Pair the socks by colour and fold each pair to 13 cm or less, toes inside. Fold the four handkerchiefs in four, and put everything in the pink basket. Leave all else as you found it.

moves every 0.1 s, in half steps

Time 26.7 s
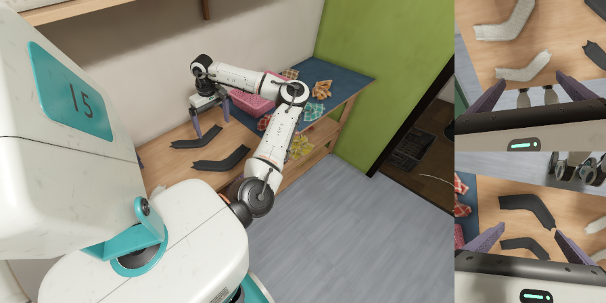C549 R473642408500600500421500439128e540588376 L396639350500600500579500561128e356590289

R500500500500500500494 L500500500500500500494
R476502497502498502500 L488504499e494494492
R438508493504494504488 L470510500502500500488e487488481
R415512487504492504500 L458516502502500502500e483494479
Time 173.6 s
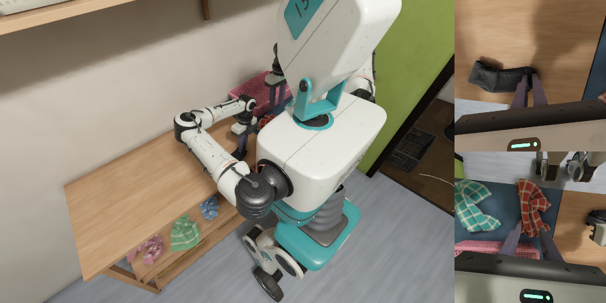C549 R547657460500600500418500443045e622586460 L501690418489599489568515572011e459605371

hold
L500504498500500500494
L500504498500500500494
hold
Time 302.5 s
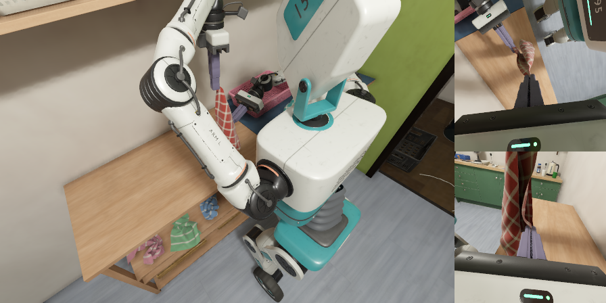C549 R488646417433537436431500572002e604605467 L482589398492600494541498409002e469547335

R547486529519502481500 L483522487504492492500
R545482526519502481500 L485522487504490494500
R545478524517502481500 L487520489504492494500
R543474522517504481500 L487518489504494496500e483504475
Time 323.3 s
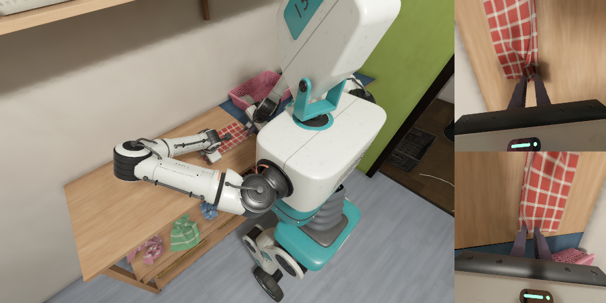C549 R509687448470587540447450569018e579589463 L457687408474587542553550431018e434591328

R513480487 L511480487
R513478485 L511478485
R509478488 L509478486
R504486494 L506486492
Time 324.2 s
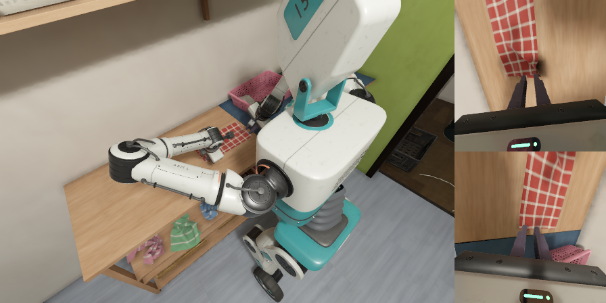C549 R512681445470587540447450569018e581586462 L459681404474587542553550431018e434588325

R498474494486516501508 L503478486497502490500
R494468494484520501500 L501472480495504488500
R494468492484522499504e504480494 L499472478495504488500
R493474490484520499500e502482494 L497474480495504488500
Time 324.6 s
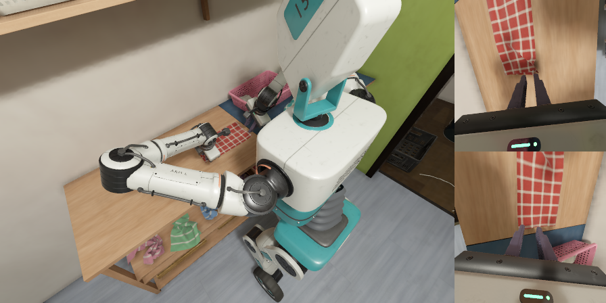C549 R511675444475591534458458581030e583583462 L459676400482590540555543429018e433585316

R489480489486520501507 L495476482495502488500
R488492493488526501500 L495480486497502488500
R488498493490530499506 L495482486499502490503
R488500491490530499500 L493484486501500490500
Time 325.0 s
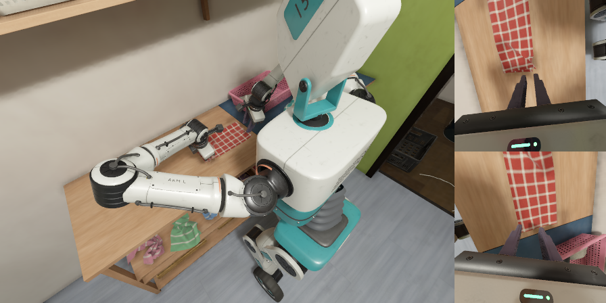C549 R509672442480594529475467591043e580582461 L458671397491592538557536426018e433585307

R486500493490530501507 L493484488500500492500
R484502493490530499500 L495484488498502492500e504498472
R482500493490530499506 L495484488498502492500
R480500493492530500500 L493486488501500490500
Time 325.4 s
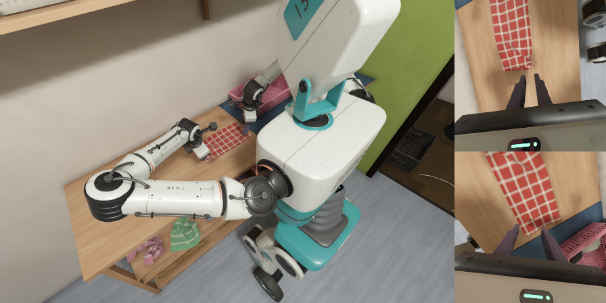C549 R505672440487596525497474596056e575583460 L457667394498593538559532426021e434586300

R480500493492532502506 L493486488501500490500
R478500493490532501500 L493486488498502492500
R476500495490530499507e474500491 L493486490498502492500
R474500495490530499500 L493486490500500492500
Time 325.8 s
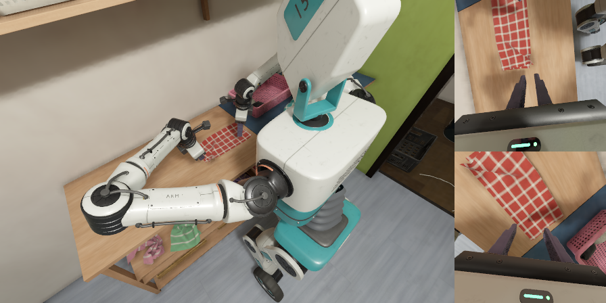C549 R501672439492598521520481596069e569584458 L455664391504593538561527425021e434588294

R474500493490530501506 L493486488501500490500
R474502495490530501500 L495488490501502490500
R470500494492530500506 L494490492500502492503
R468500494492530500500 L493490490498500492500
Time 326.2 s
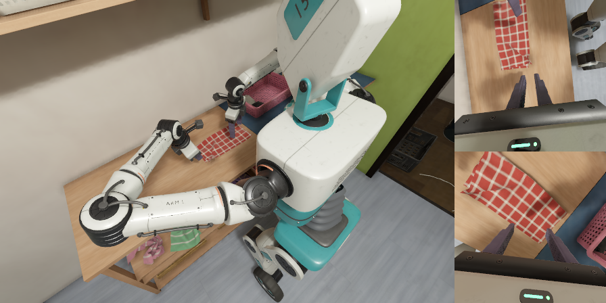C549 R494672437497599515542488590081e563586456 L454661389511592538562524425021e435590290

R468500494490530501507 L491490489499500490500
R466500494490532501500 L492492492501502490500
R466500494490532499506 L492494492500502492500
R464502494490530499500 L491496489500500492500
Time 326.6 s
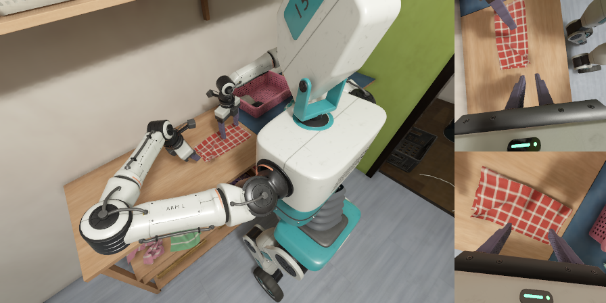C549 R487673436500600508563494578094e557589453 L452659387518591538563519424024e435592287

R462502496492530502506 L490496491498500492500
R460502496492530502500 L492498492499502490500
R462500496492528502500 L492498494500502492500
R476500497494518500500 L494500496500500496500
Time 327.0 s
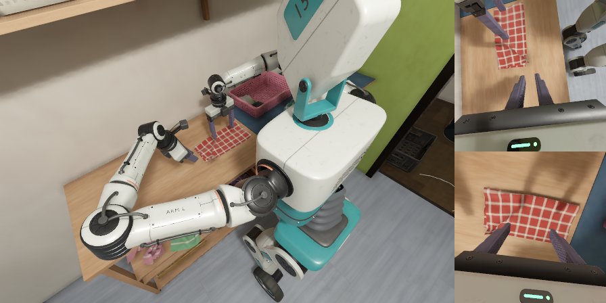C549 R479673435500600501579499562100e551592450 L450659385524590537563515424024e435594285

R492500500498506500500
L500500500
L500500500500500500500
hold
hold
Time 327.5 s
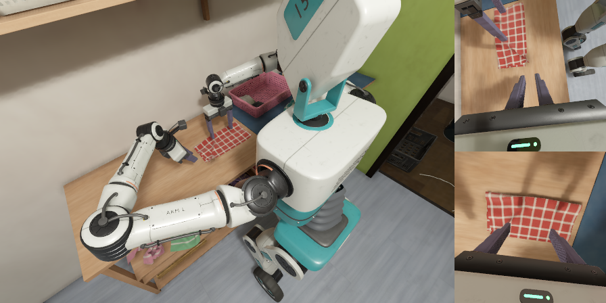C549 R478673435500600500580500560100e550592449 L450659385525589537563514424024e435594285

R496538504500500500492
R490574505500502500484
R488576505
R492556504
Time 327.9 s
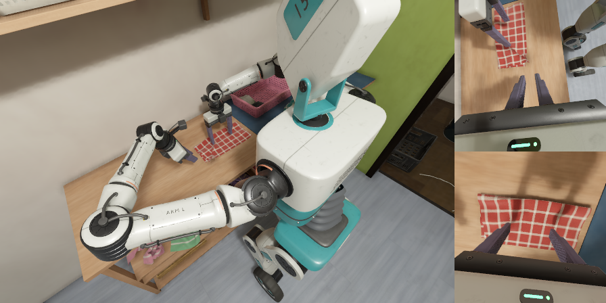C549 R476685436501600500581500559094e547599449 L450659385525590537563514424024e435594285

R496536502
R498524500
R500514500
R500508500
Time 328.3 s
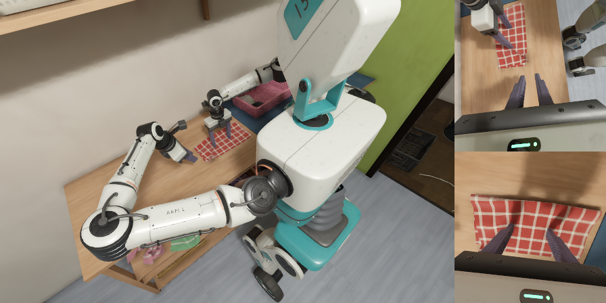C549 R475691436500600500581500559084e546603449 L450659385525589537563514424024e435594285

R500504500
R500504500500502500500
hold
hold
R500504500500500500490
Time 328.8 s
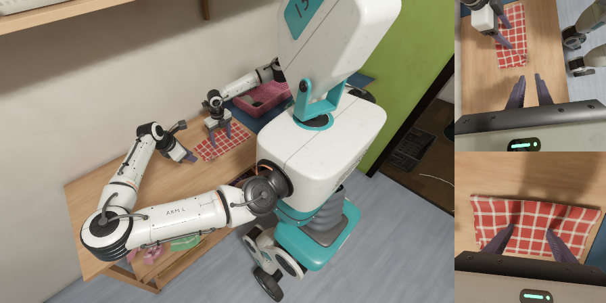C549 R475691436500600500581500558084e546603449 L450659385525589537563514424024e435594285

R500504500500500500490
R500504500500500500490
R500504500500500500490
R500504500500500500491
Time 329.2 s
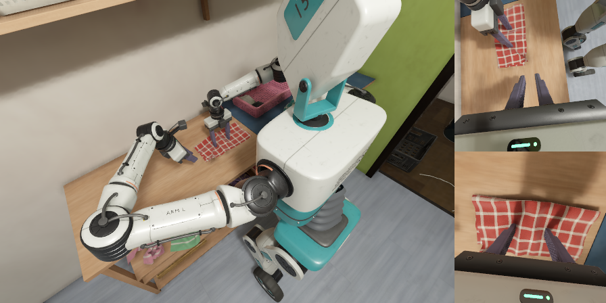C549 R475691436500600500581500558066e546603449 L450659385525589537563514424024e435594285

hold
R502504500500500500492
hold
R500504500500500500503
R500504500500500500493
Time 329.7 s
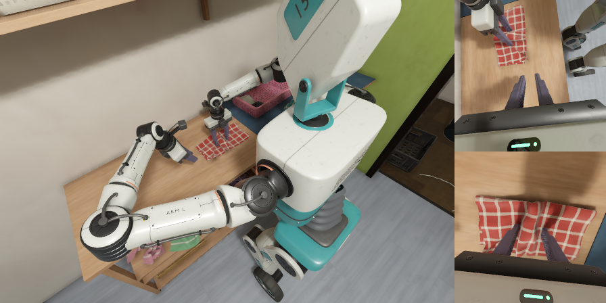C549 R475691436500600500581500558058e546602449 L450659385525589537563514424024e435594285

hold
R500504500500500500492
hold
R502504500500500500492
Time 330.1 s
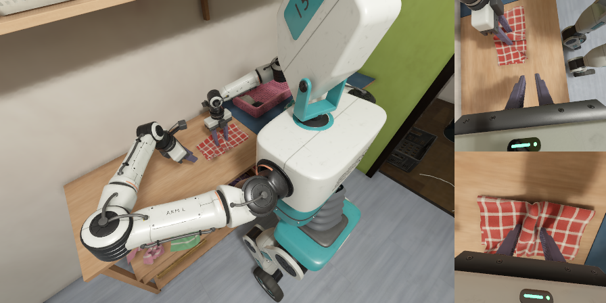C549 R475691436500600500581500558050e546602449 L450659385525589537563514424024e435594285

hold
hold
R500504500500500498492
hold
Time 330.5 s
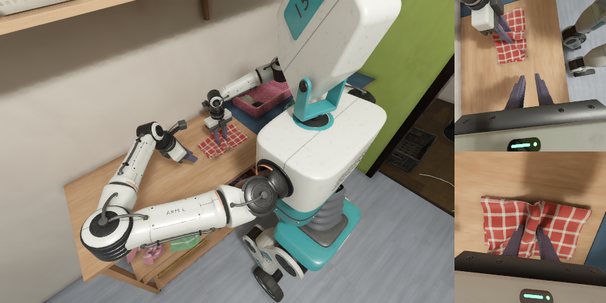C549 R475691436500600500581500558034e546602449 L450659385525589537563514424024e435594285

hold
R502504500500500500503
R502504500500500500492
hold
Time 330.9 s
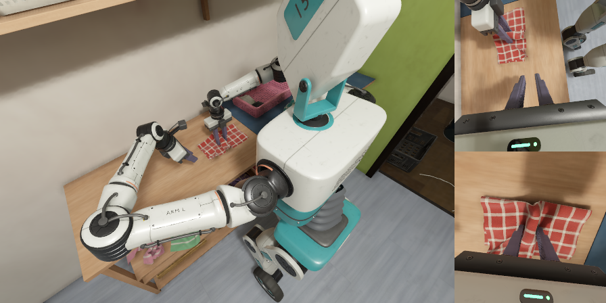C549 R475691436500600500581500558034e546602449 L450659385525589537563514424024e435594285

hold
R500504500500500500490
hold
hold
